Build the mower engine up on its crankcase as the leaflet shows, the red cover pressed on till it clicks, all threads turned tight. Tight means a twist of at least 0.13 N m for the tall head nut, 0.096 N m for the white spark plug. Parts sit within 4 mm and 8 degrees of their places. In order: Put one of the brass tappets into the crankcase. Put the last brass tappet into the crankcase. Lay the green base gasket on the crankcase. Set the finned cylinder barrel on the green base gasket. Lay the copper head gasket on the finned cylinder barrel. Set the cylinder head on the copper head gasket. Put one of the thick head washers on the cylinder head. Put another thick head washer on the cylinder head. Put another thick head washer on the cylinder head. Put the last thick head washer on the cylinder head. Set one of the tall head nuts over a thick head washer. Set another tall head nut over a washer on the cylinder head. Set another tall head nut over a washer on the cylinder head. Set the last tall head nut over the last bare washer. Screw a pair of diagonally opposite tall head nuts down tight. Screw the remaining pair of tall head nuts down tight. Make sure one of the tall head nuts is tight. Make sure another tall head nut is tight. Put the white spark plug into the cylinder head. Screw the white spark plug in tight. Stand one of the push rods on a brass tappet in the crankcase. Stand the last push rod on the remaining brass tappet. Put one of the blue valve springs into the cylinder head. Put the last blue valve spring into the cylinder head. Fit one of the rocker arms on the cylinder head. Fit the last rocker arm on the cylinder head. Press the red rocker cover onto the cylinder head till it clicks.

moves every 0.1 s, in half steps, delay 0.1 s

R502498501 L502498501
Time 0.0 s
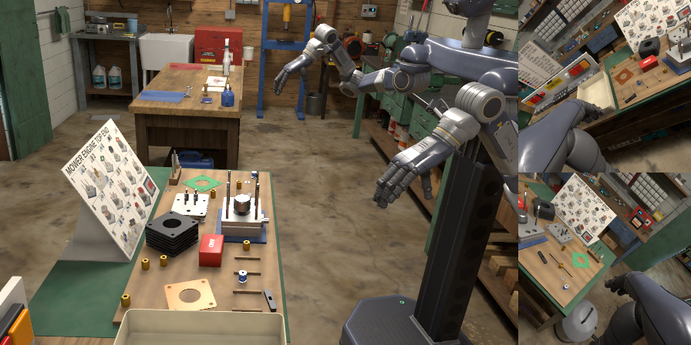C524 R540599660500600500402500478096t515488623i521606624m504606625r487607622l472604602e607598708 L583603459500600500598500522096t515512623i521394624m504394625r487393622l472396602e662606474

R515498500500490500500 L506496516500504500500
R536496499500474500500 L510494540500512500500
R558494498500458500500 L518490567500520500500
R574492496500446500500e540506518 L522486591500528500500e514498498
R570492497498448499500e540494523 L523484607500534500500e534476489
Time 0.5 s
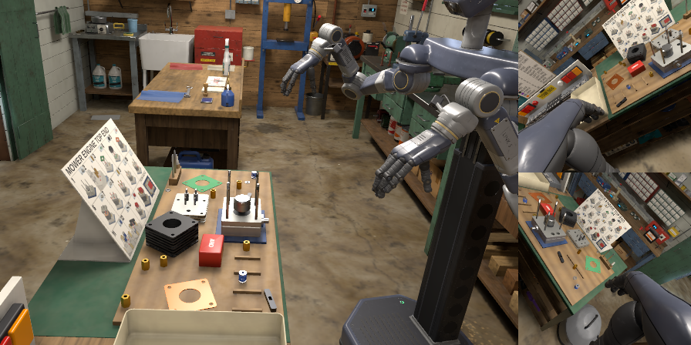C524 R553598659500600501416500446096t515488623i521606624m504606625r487607622l472604602e613601711 L586601476500600500600500504096t515512623i521394624m504394625r487393622l472396602e663607474

R554492498498460499500e530492516 L526482615500536500500e527470488
R531494499500476500500e517492510 L524484610502534501500e520470489
Re506494505 L522488602502532501500e505476494
L517490583503526499500e491488496
R500500500498500499500 L514492557503520499500e493486497
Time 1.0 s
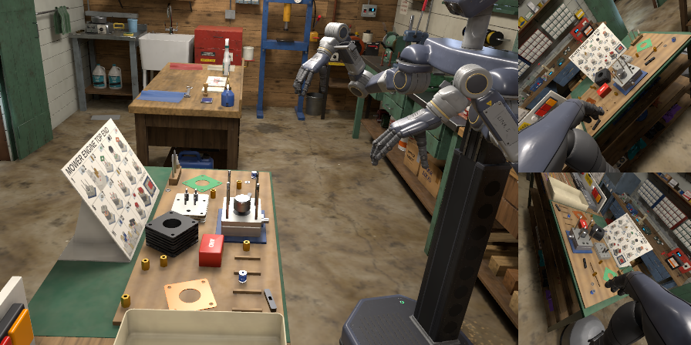C524 R558597658500600500425500434096t515488623i521606624m504606625r487607622l472604602e618599713 L592598501500600499597500477096t515512623i521394624m504394625r487393622l472396602e667601472

R503500499 L510494531e502486496
L506496511500504500500
hold
L502500501
hold
hold
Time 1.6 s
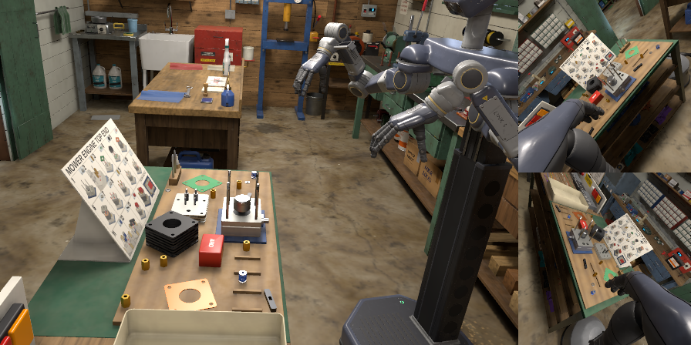C524 R558597658500600500425500434096t515488623i521606624m504606625r487607622l472604602e618600713 L593597505500600500596500472096t515512623i521394624m504394625r487393622l472396602e667599471

hold
R504498502 L504498500
hold
hold
L502498501
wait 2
B505503498
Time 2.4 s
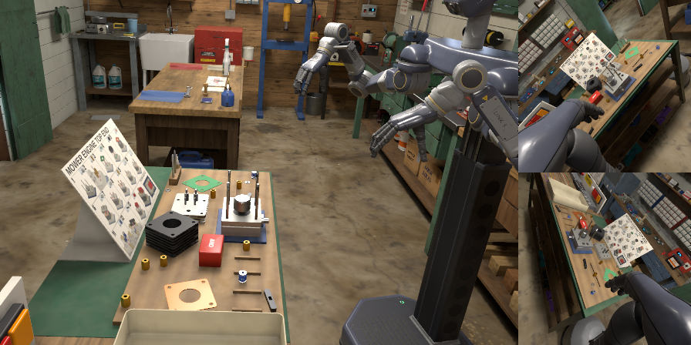C524 R558597658500600500425500434096t515488623i521606624m504606625r487607622l472604602e618600713 L593597505500600500596500472096t515512623i521394624m504394625r487393622l472396602e667599471

B514509494
B523515491
B531520488
B538525485
R498500495 B544529482
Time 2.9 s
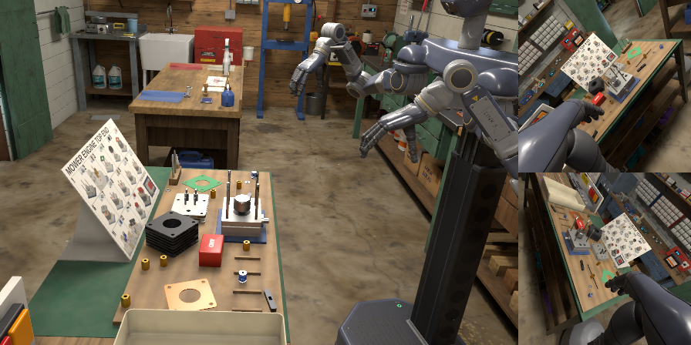C524 R551597653500600499423499436096t515488623i521606624m504606625r487607622l472604602e611600704 L581597498500600499595500469096t515512623i521394624m504394625r487393622l472396602e651599460

B549531480
B553533479
B555535478
B555535478
B554534478
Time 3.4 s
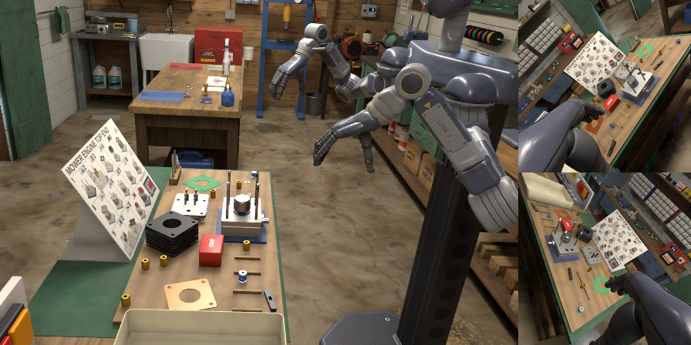C524 R531597639500600500418500443096t515488623i521606624m504606625r487607622l472604602e595600685 L548597482500600500592500462096t515512623i521394624m504394625r487393622l472396602e615599438

B551533479
B547530481
B542527483
R506498505500500500500 B536523486
B528518489
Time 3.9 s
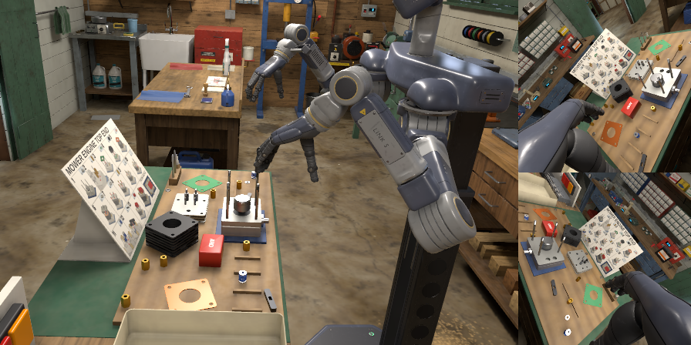C524 R510597626500600500414500449096t515488623i521606624m504606625r487607622l472604602e580600669 L515597469500600500589500455096t515512623i521394624m504394625r487393622l472396602e582599422

B519512492
B510507495
hold
hold
hold
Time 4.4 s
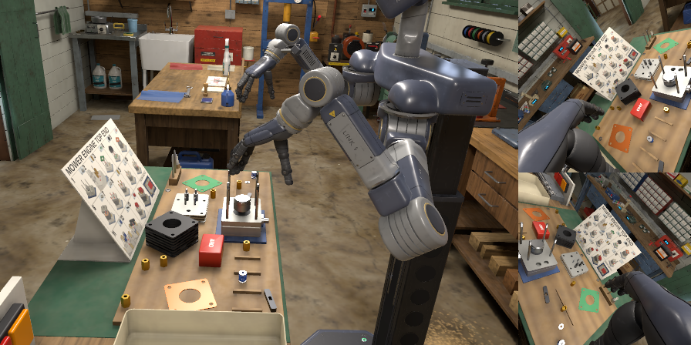C524 R507597625500600500413500451096t515488623i521606624m504606625r487607622l472604602e577599666 L510597467500600500588500453096t515512623i521394624m504394625r487393622l472396602e575599419

hold
hold
hold
hold
hold
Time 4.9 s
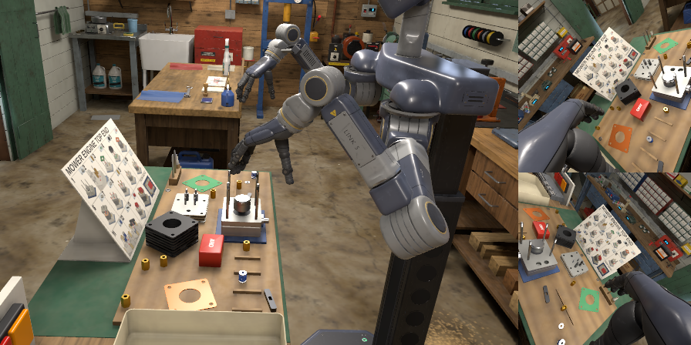C524 R507597625500600500413500451096t515488623i521606624m504606625r487607622l472604602e576599666 L509597467500600500588500453096t515512623i521394624m504394625r487393622l472396602e575599419

hold
hold
Rm500499500
Ri498500500m500488501r500494501l500499500
Ri496500500m500457488r500467498l502482507
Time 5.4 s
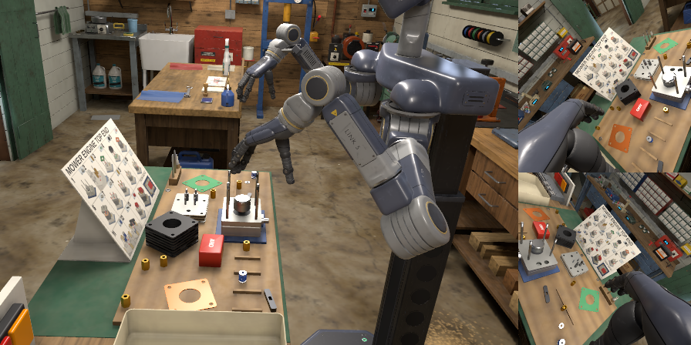C524 R507597625500600500413500451096t515488623i521606624m504605625r487606622l472604602e576599666 L509597467500600500588500453096t515512623i521394624m504394625r487393622l472396602e575599419

Ri495500500m501443464r502439474l505451500
Rm502459455r502447453l507439474
Ri498500500m502483468r504473453l505459452
Rm501496487r501494475l503487463
Rm500498493l500500483
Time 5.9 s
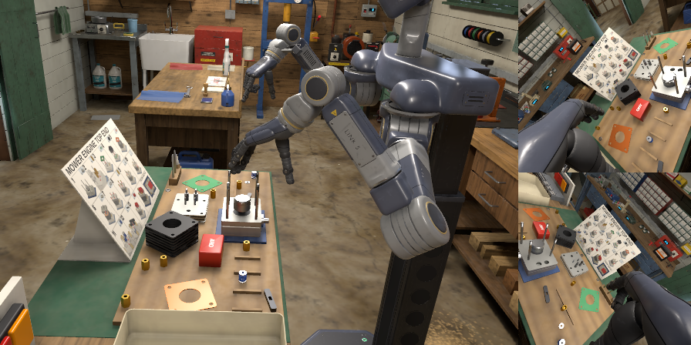C524 R507597625500600500413500451072t515488623i515605624m506544580r490540573l479537569e576599666 L509597467500600500588500453096t515512623i521394624m504394625r487393622l472396602e575599419

Rm500500495r500500498
Rm500500497r500501496l500501497 Lt500501500i500499500
Lt500506498i500493497m500496498r500499499
Rr500500498 Lt500514493i500484491m500489494r500492496l500496497
Lt502520487i500479485m500481487r500484490l499489492
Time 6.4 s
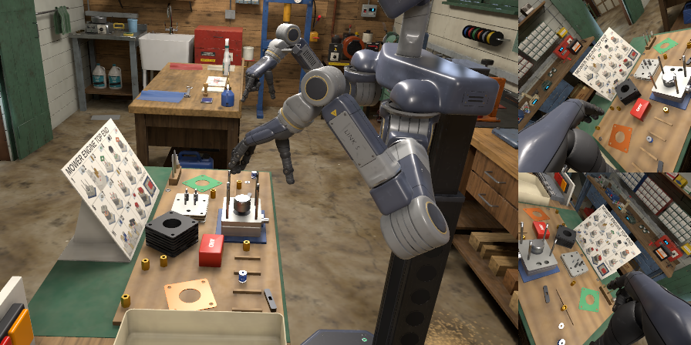C524 R507597625500600500413500451072t515488623i515606624m506544574r490540566l478539560e576599666 L509597467500600500588500453096t515516622i521391623m504391624r487392621l472395602e575599419

Lt502518486m500482486r500483488l498486488
Lt498510490i500490490l498485487
Lt498504496i500495495m500494495r500493494
Lt499501498r500494495
Ll499496496
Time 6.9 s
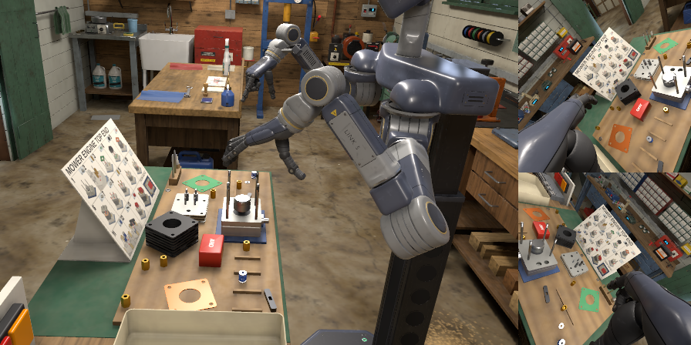C524 R507597625500600500413500451072t515488623i515606624m506544574r490540566l478539560e576599666 L509597467500600500588500453096t515536607i521370607m504370608r487371606l470379588e575599419

R499498497t500503501i500497501 Lt500494506i500506505m500505505r500505504l501504504
R494498493500504500500t500509503i500491503m500500498r500501498l501500499 L503498499t500490509m500505505r500505504
R489508486500506500500t500502501i500498501m501500500r500501500l501500500 Lt500494505i500506504m500505504r500505504l501504504
R483528479500508500500t500501500i499500500m500500501 L502498501i500505504m500506504r500505504
R480542476500510500500t500502500i500499500m500500501 L502498501t500499500
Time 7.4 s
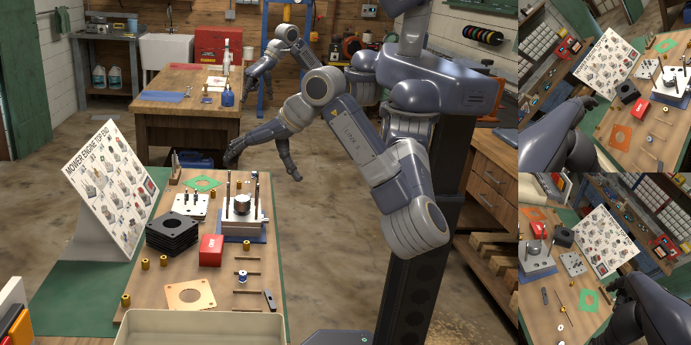C524 R505598623500600500411500454065t515492624i515601625m507544574r490541566l479539559e574600666 L509597467500600500588500453096t515529613i521377612m504375613r487375610l471383592e575599419

R479546475500510500500t500517503i500485503m500500498r500500498l500500499
R478546477500510500500t500504500i500496500m499500500r500499500l500499500 Lt500498501i500501501m500501501
R478548477501510503500m500500501 Lt500501500i500502501
R479548475501510503500i500503498r500500501l500500501e494524489 Lt500492504i500507503m500503501
R479546475500510500500i500499499e492518490 Lt500499501i500501500m500501500
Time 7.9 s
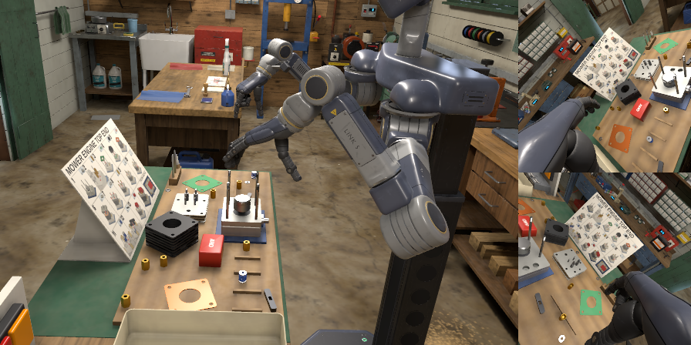C524 R498612616500600500407500463056t515498625i515595626m506544574r490540566l479538559e572608662 L509597467500600500588500453096t515527614i521381616m504380616r487379613l471383592e575598419

R479546475500510500500t500502500i500496500e488520488 Lt500493503i500504501m500503501
R478548477500510500500t500503500e487524485 Lt500503499i500496499m500498500
R478546477499510502500t500504500i500495500e486524483 Li500496499
R478546477501510503500t500503500e488522483 Lt500504498
R479548475502510501500t500508500i500495500
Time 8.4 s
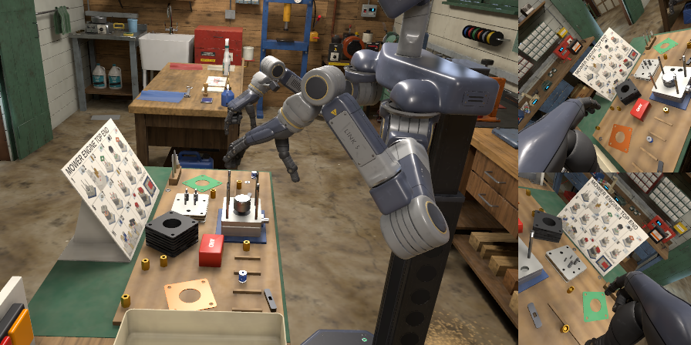C524 R491625609500600500404500472050t515501625i515589625m506544575r490540566l479539560e568614658 L509597467500600500588500453096t515525616i521380616m504380617r487379613l471383592e575599419

R479546475500512500500t500503500i500496500
R478546477499512502500t500508500i500495500
R478548477499510502500t500503500i500496500
R478548477500510500500t500508500i500495500
R478546477500510500500t500507499i501490499m500500499r500500499l500500499
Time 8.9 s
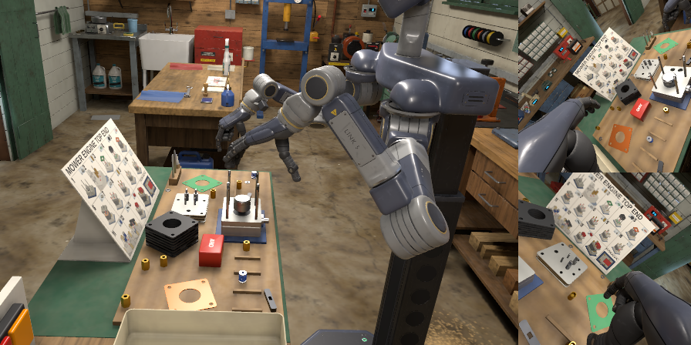C524 R484639602500600500402500482039t515509625i515582625m506544575r490540566l479539560e564620653 L509597467500600500588500453096t515526615i521380616m504379617r487379613l471383592e575599419

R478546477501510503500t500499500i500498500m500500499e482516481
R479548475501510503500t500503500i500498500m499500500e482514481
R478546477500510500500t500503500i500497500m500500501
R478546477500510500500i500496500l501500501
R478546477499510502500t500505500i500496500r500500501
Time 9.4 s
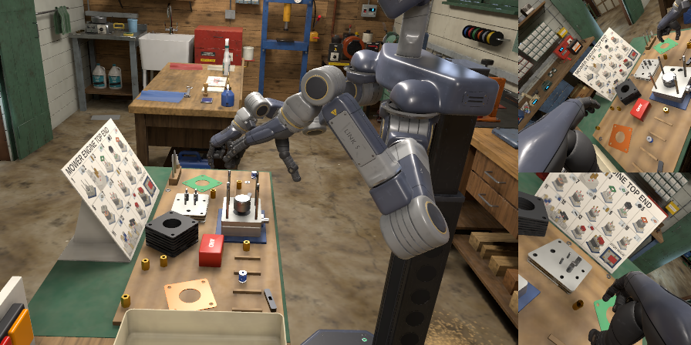C524 R477652596501600500400501491029t515516625i516575625m506544574r490540566l478539559e559625647 L509597467500600500588500453096t515526615i521380616m504379617r487379613l471383592e575599419

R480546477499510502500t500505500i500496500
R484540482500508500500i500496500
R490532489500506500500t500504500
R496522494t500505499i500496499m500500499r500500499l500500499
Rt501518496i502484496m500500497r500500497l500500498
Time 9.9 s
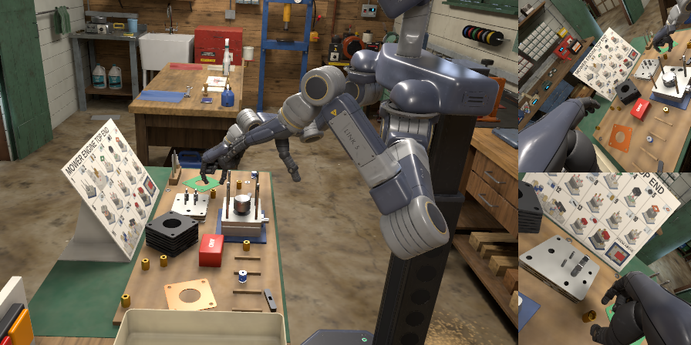C524 R472664591501600500400501499018t516523624i516569625m506544574r490540566l479539560e557629641 L509597467500600500588500453096t515526615i521380616m504379617r487379613l471383592e575599419

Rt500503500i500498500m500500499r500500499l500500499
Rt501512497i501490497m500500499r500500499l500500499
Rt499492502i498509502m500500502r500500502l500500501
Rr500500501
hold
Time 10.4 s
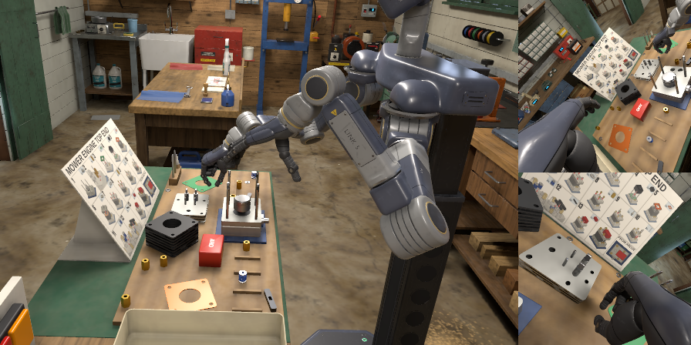C524 R472664590500600500400500499009t516530623i516564624m507544574r490540566l479539559e557629641 L509597467500600500588500453096t515526615i521380616m504379617r487379613l471383592e575599419

R506496507498496499500
R516486518492490498500e519490522
R533482535483478494500e545490536
R555492558472464489500
R568500573463454490500
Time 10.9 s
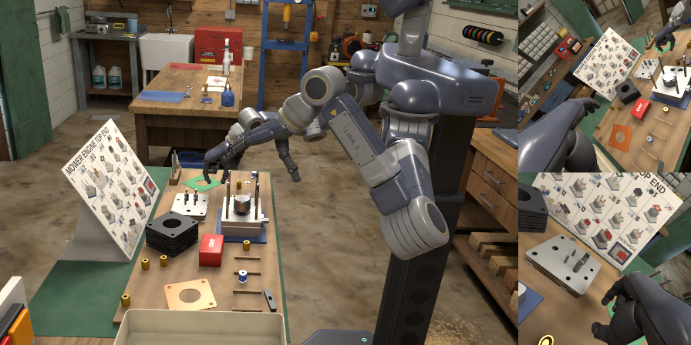C524 R477662595504600491401503486017t515524625i515569625m507544575r490540566l479539559e568628648 L509597467500600500588500453096t515526615i521380616m504379617r487379613l471383592e575599419

R568502577458450490500
R557504568462456491500
R540510547474468495500
R524514524485482495500
R511506509495492498500
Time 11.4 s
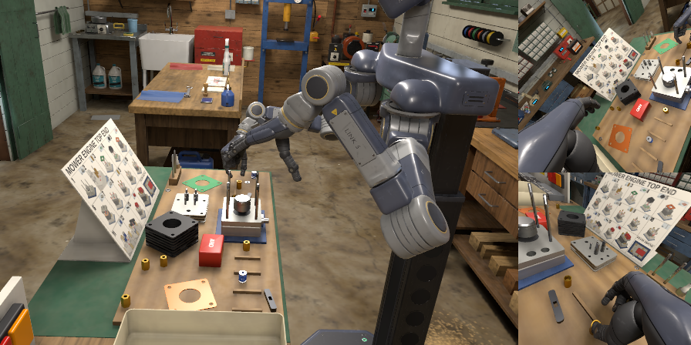C524 R492663611519592466413499450017t515524625i515569625m507544575r490540566l479539559e580628651 L509597467500600500588500453096t515526615i521380616m504379617r487379613l471383592e575599419

hold
hold
hold
R503514499
R503528499499500497500
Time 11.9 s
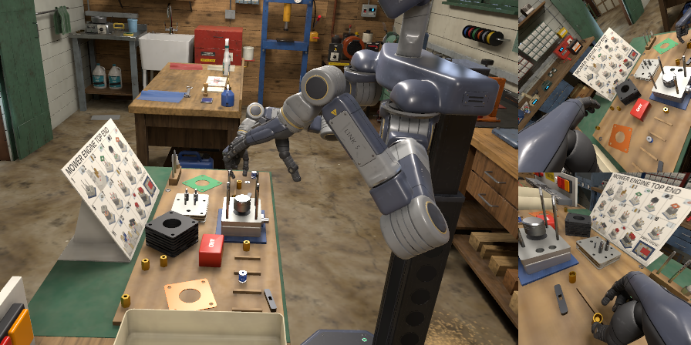C524 R493664612520592465414499449017t515524625i515569625m507544575r490540566l479539559e580629650 L509597467500600500588500453096t515526615i521380616m504379617r487379613l471383592e575599419

R503530497
R503526497t500506500i500496500
R504516500t500507500
Rt500506500i500495500
R502500501t500505500i500495500
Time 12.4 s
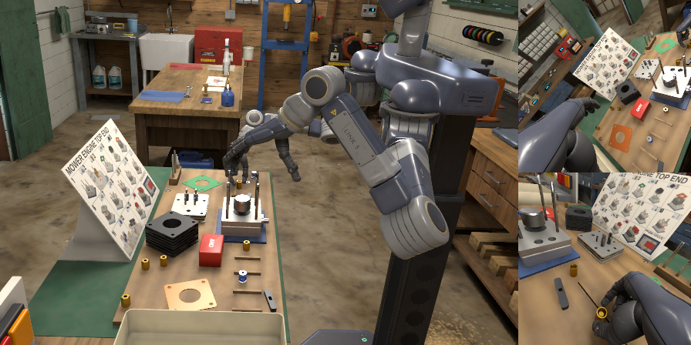C524 R494671611521591465414500449010t515530625i515566625m507544574r490540566l479539559e581631648 L509597467500600500588500453096t515526615i521380616m504379617r487379613l471383592e575599419

Rt500505500i500495500
Rt500503500i501495500
Rt500502499i500498499
Rt500508497i501494498m500500499r500500499l500500499
R502494501t501514495i502489496m500500497r500500497l500500497
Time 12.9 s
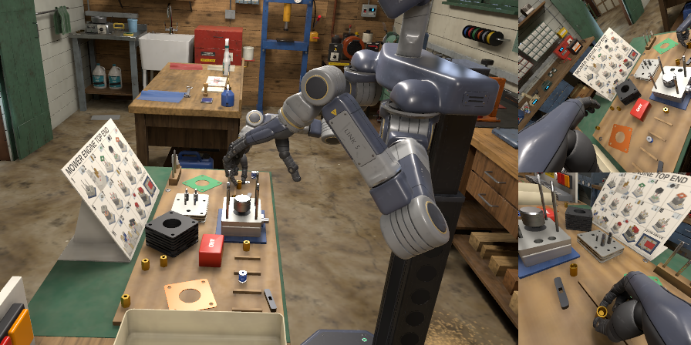C524 R493671611521591465414500449006t515532625i515562625m507544575r490540566l479539559e580631648 L509597467500600500588500453096t515526615i521380616m504379617r487379613l471383592e575599419

R501470498t501515495i502486496l501500497e497486512
R501446489m500500497r500500497e494478519
R502440452t501508498i501491497m500500497r500500497l501501498
R501446415t501505499i501494498m500500497r500500497l500500498
R502452391m500500497r500500497l500500498
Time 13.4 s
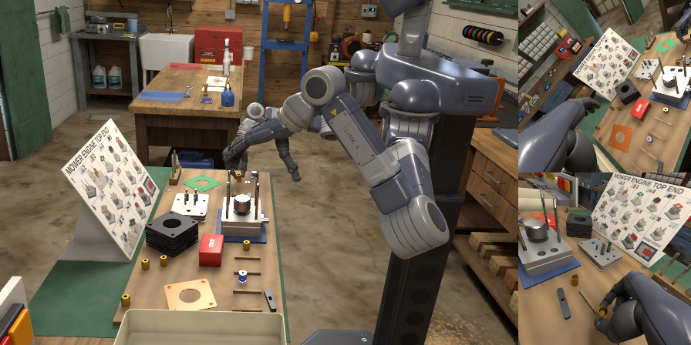C524 R493660604521591465414500449004t515534624i515561625m507544570r490540561l479540555e578628651 L509597467500600500588500453096t515526615i521380616m504379617r487379613l471383592e575599419

R502456380m500500497r500501498l500501498e454494494
R504460376m500500497e442490491
R503466378i501495498e435492484
R503474392r499501499
R502482413t501507498i501494498
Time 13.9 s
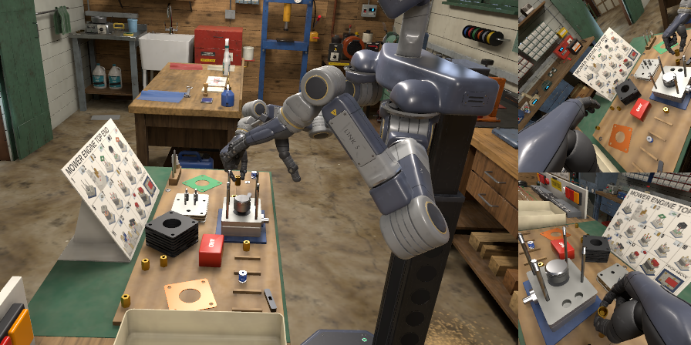C524 R493650571522591465414501448005t515533624i516561625m507544566r490541559l479541553e562626647 L509597467500600500588500453096t515526615i521380616m504379617r487379613l471383592e575599419

R503498444m500501499r500501499l500501499
R504516473
R502526492
R502528501
R503518503
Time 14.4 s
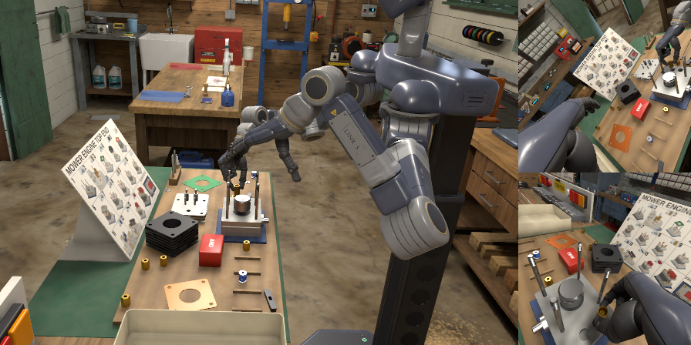C524 R493653560521591465414500449005t515534624i516562625m507545565r490542558l479542552e559629643 L509597467500600500588500453096t515526615i521380616m504379617r487379613l471383592e575599419

hold
hold
hold
R504500500504500502500
R507504499506500505500
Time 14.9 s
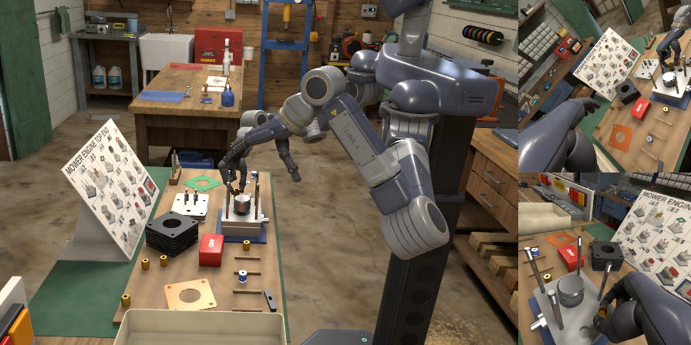C524 R493654560520592467414500449005t515534624i516562625m507545565r490542558l479542552e560629643 L509597467500600500588500453096t515526615i521380616m504379617r487379613l471383592e575599419

R508506497506500505500e498496504
R505508498e501496503
R504508502
R504510502
R502510501
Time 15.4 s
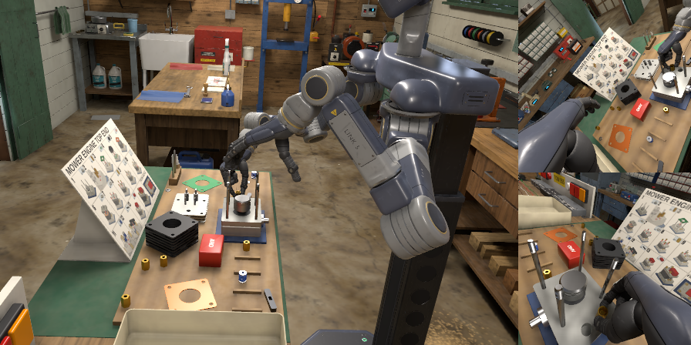C524 R494657560519593469414500449005t515534624i516562625m507545565r490542558l479542552e561629643 L509597467500600500588500453096t515526615i521380616m504379617r487379613l471383592e575599419

R502510501
R502510501
hold
hold
Rt501506499i500495499
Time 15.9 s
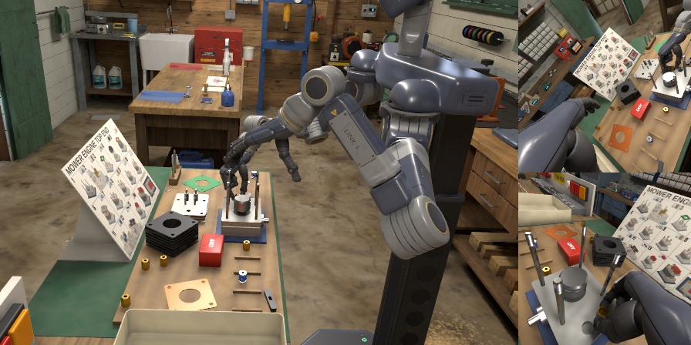C524 R494659560519593469414500449005t515534624i516562625m507545565r490542558l479542552e561630643 L509597467500600500588500453096t515526615i521380616m504379617r487379613l471383592e575599419

Rt501503499i500497499
R502496501t500499500i501500500
Rt500498500i501501500
R502494501t500497500i500503500
R502470501t500497500m500500501
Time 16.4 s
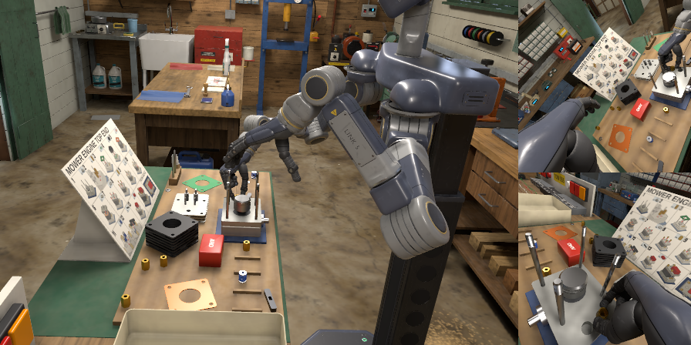C524 R494657560519593469414500449009t515531624i516564625m507545565r490542558l479542552e561630643 L509597467500600500588500453096t515526615i521380616m504379617r487379613l471383592e575599419

R502444501i500501500
R502428501t500497500i499500500m500498503r500499504l500499503
R503420503i499501500m500499505e465462515
R502430510503498503500m499501504l500500503e468458518
R499456522509492509500t500498500i500502500m499501504r500500502l500499504e480466515
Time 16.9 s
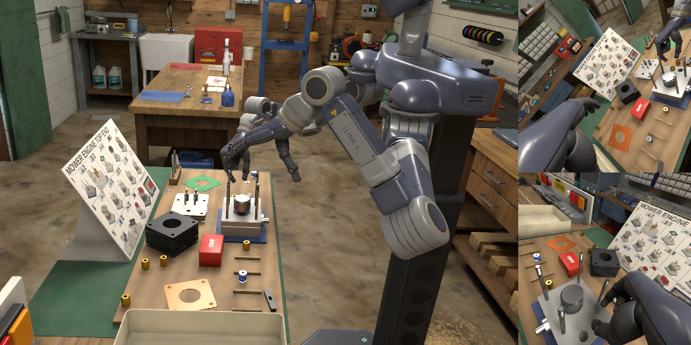C524 R494640561518594470414500448013t515527624i515566625m507544570r490541561l478541555e554621647 L509597467500600500588500453096t515526615i521380616m504379617r487379613l471383592e575599419

R494514541518484515500r500500502l501498503e510490516
R491572562524478520500t500498500i500502500m500500502r500500502l501499503e537508515
R493596569528474521500m500500502r500500502
R493592567528476521500t500498500i500501500r500500502l500500501
R497574549521482516500
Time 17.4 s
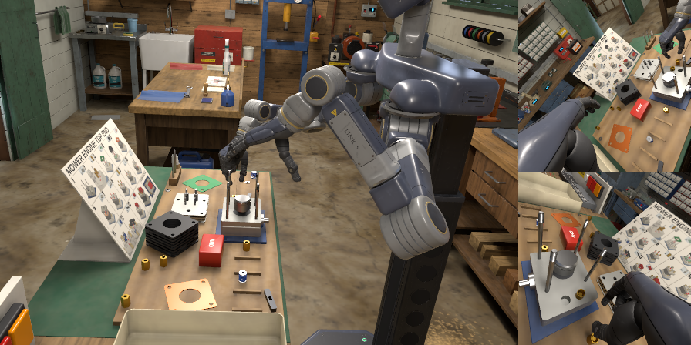C524 R491657577505600494426499432016t515525624i515569625m506544573r490541565l479539559e563623650 L509597467500600500588500453096t515526615i521380616m504379617r487379613l471383592e575599419

R499552530513488510500m500499501r500500501
R500526513
R501508503m500500501
R502500501502500501500
hold
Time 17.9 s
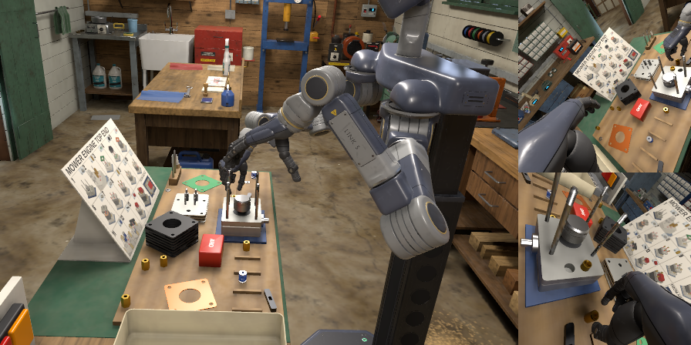C524 R490664581500600500430500428017t515524624i515569625m506544574r491541566l479539559e566624650 L509597467500600500588500453096t515526615i521380616m504379617r487379613l471383592e575599419

hold
R503512499
R501524498e503506497
R501528498e504506495
R502524501t500504500i500497500e506508496
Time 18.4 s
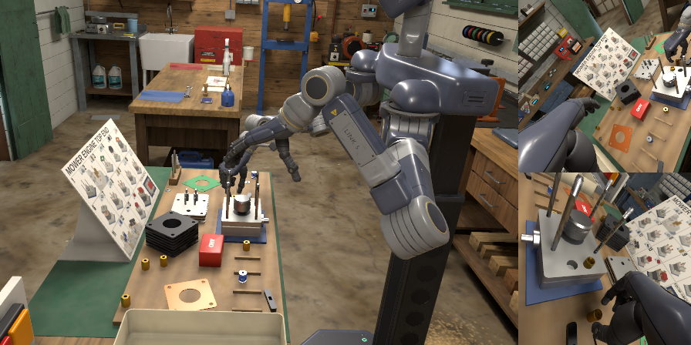C524 R490668581500600500430500428017t515524624i515569625m506544574r491541566l479539559e567625650 L509597467500600500588500453096t515526615i521380616m504379617r487379613l471383592e575598419

R502516501t500505500i500496500e503506497
Rt500505500i500496500e501502498
R503500499t500504500i500496500
Rt500504500i500496500
Rt500504500i500495500
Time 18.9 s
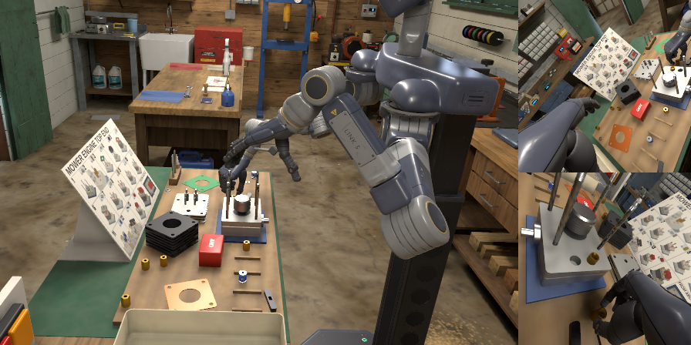C524 R490671581500600500430500428008t515531624i516563625m506544574r491541566l479539559e567626649 L509597467500600500588500453096t515526615i521380616m504379617r487379613l471383592e575599419

Rt500504500i500495500
Rt500501500i500499500
R502496501t501506498i501494498m500500499l500500499
R503478497t501511496i502489496m500500497r500500497l500500497
R508456488t501514495i502486495l501500497
R517436473m500500497r499500497
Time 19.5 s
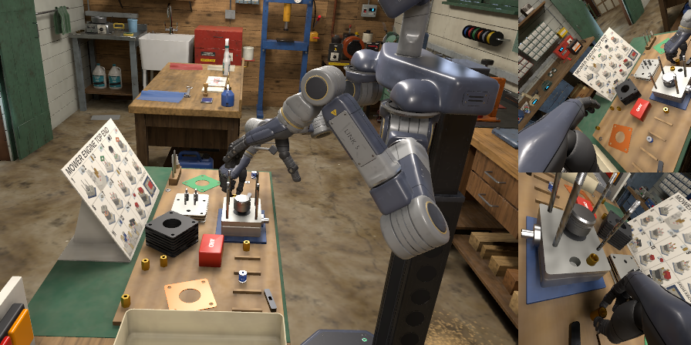C524 R491666580500600500430500428004t515533624i516560625m506544572r491541563l479539557e566625650 L509597467500600500588500453096t515526615i521380616m504379617r487379613l471383592e575599419

R524426458t501514496m500500497r499500497l501501498e463478503
R530426443m500500497l500500498e453478496
R533438438m500500497r500500497l500500498e451484487
R531470442m500500497r500501497l500500498e461498480
R528502449e475510478
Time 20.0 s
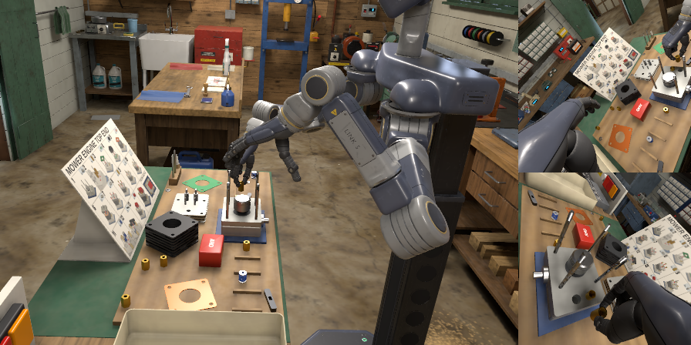C524 R497650566500600501430500428004t515534624i516560625m506544568r490540560l479540554e555621647 L509597467500600500588500453096t515526615i521380616m504379617r487379613l471383592e575599419

R520518465498500499500m500500497r500501498l500501498e490514482
R510520483e501512489
R505512494m500500497r500501498e502506495
Re501502498
R504500502m500501498r500501499l500501499
